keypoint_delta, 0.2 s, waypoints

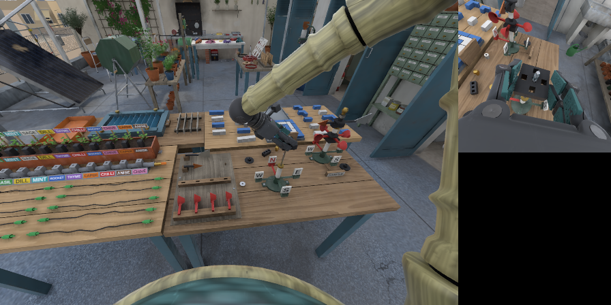R 226 397 527, 80 59 10, 12 1 -99, 57. Base. Camera 677, 0 66 75, 100 0 0

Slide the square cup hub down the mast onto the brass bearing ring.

R500535500500501493498501507 B500500500
